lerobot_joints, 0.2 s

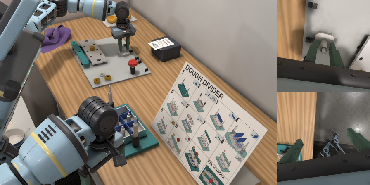R joints 142 64 -93 104 -76 104 -99, 468 -363 1058, 0 0 -100, -64 -77 0, 110. L joints 135 79 -117 77 96 -80 -68, 461 616 870, 0 0 -100, -91 -42 0, 26. Torso joints 385. Base. Camera 577 -953 1789, -2 79 -61, 100 2 -1
{"right_j1.pos": 141.6, "right_j2.pos": 63.8, "right_j3.pos": -93.2, "right_j4.pos": 104.0, "right_j5.pos": -75.7, "right_j6.pos": 104.5, "right_j7.pos": -98.6, "right_grip.pos": 100, "left_j1.pos": 135.0, "left_j2.pos": 78.8, "left_j3.pos": -117.3, "left_j4.pos": 77.5, "left_j5.pos": 95.7, "left_j6.pos": -79.6, "left_j7.pos": -67.6, "left_grip.pos": 24, "t1.pos": 385.5, "forward.pos": 0.0, "left.pos": 0.0, "turn_left.pos": 0.0}

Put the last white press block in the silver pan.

{"right_j1.pos": 141.6, "right_j2.pos": 63.8, "right_j3.pos": -93.2, "right_j4.pos": 104.0, "right_j5.pos": -75.7, "right_j6.pos": 104.5, "right_j7.pos": -98.6, "right_grip.pos": 100, "left_j1.pos": 135.0, "left_j2.pos": 78.8, "left_j3.pos": -117.3, "left_j4.pos": 77.5, "left_j5.pos": 95.7, "left_j6.pos": -79.6, "left_j7.pos": -67.6, "left_grip.pos": 3, "t1.pos": 385.5, "forward.pos": 0.0, "left.pos": 0.0, "turn_left.pos": 0.0}
